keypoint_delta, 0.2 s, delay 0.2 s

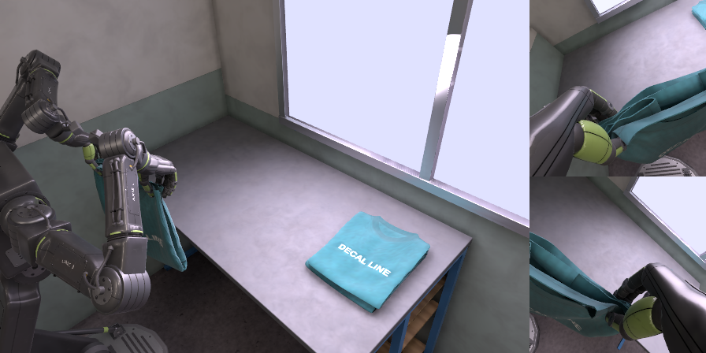R -334 635 812, -17 98 -2, 53 11 84, 4, tips 16 37 124, 21 57 126, 5 57 125, -13 51 122, -27 53 109. L -508 636 921, 4 98 -17, -52 -13 -85, 5, tips 15 -38 123, 21 -58 125, 4 -58 125, -12 -55 122, -28 -56 110. Base. Camera 1061, -5 60 80, 100 7 0

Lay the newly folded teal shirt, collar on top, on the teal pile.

R501500499502501504497500496t500512496i500492497m499497499r500499499l500500500 L501500498502501505497499497t501492497i500505498m500502499r500500500l500500500 B538471490
